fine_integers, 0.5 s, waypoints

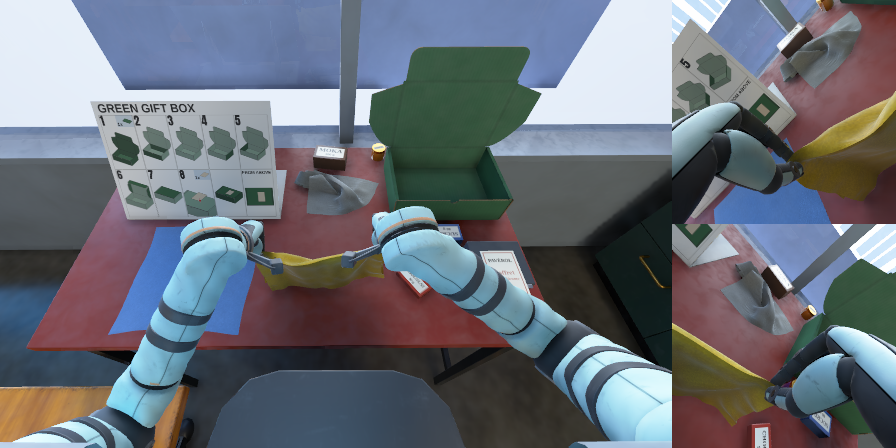R 389 -82 967, 0 0 -100, 100 0 0, 0, tips 13 33 103, 14 46 104, 6 38 52. L 390 152 941, 0 0 -100, -100 -1 0, 0, tips 13 -34 103, 14 -46 104, 6 -38 52. Base. Head 0 52. Camera 86 0 1464, 58 0 -81, 0 -100 0
38852,-8153,96727,22191,22219,15,0,1258,3343,10343,1402,4556,10430,577,3801,5237,38970,15157,94101,22302,-22047,9,0,1313,-3353,10328,1381,-4585,10393,577,-3806,5219,0,0,0,-16,9086

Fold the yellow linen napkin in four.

38855,-8154,96729,22193,22221,15,0,1348,3934,10148,1484,4029,10236,576,3806,5233,38779,16168,96686,22319,-22047,-24,0,1346,-3924,10126,1426,-4071,10192,575,-3811,5215,-17,-17,0,-14,9089
